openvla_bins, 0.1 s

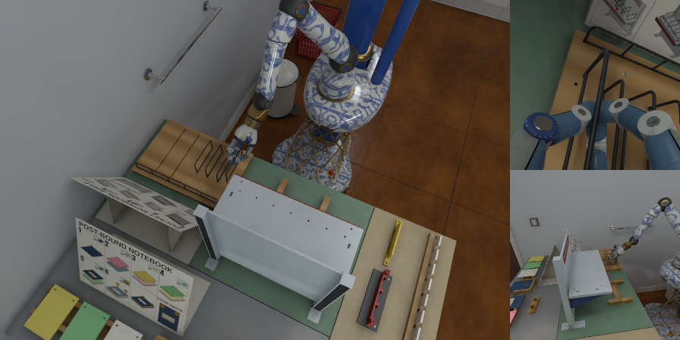R -81 -36 1348, -44 85 27, -82 -51 27, 0, tips 0 -4 147, 6 4 146, -6 5 148. Base. Camera 1264, 1 -48 -88

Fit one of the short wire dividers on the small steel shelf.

133 128 123 128 126 124 5 128 128 128 128 128 128 128 128 128 128 128 128
